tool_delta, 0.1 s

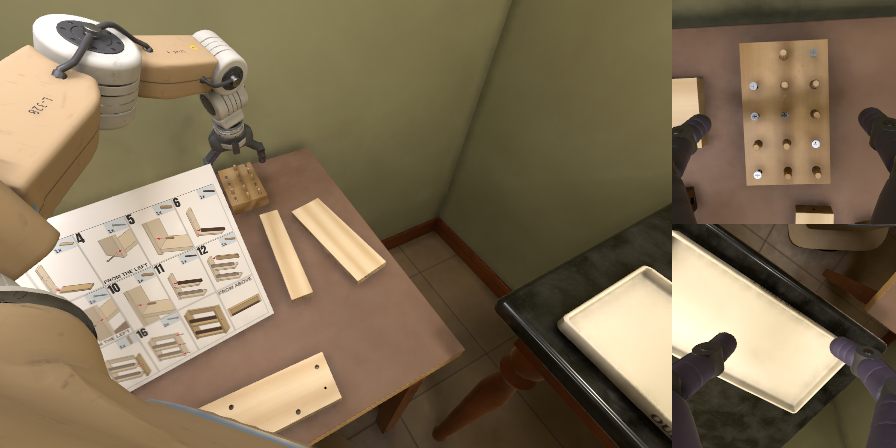R 382 252 46, 0 100 0, -86 0 52, 70, tips 0 -44 146, 0 43 147. L -244 497 639, -18 92 34, 89 1 45, 111, tips 0 64 146, 0 -64 147. Base. Camera 586, 0 74 67, 100 0 0

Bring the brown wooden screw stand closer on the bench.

R500500500500500500501t500500499i500500500 L498500505500500500501t500501500i500499500 B500500500
